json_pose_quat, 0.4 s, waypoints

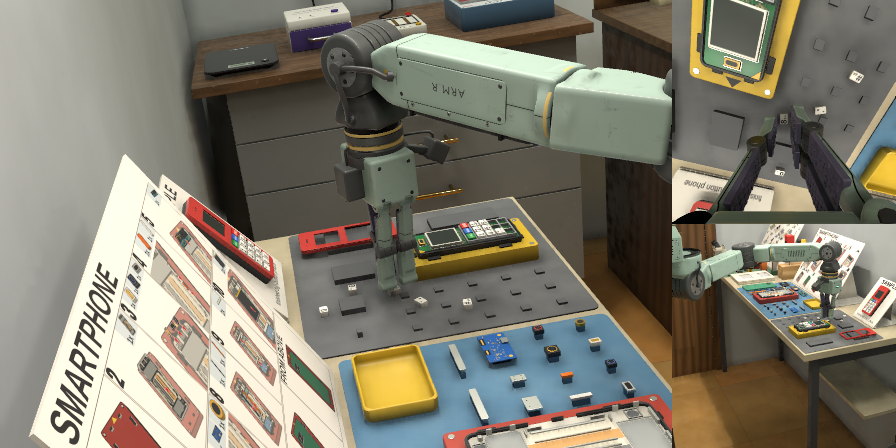R 767 4 797, 0 0 -100, -36 93 0, 15. Base. Camera 801 934 1259, 2 -92 -39, -99 4 -14
{"arm": {"position": [0.767, 0.004, 0.797], "rotation": [0.000, -0.182, 0.983, -0.002], "gripper": 0.015}, "base": [0.000, 0.000, 0.000]}

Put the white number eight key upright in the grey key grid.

{"arm": {"position": [0.767, 0.004, 0.785], "rotation": [0.000, -0.185, 0.983, 0.000]}}
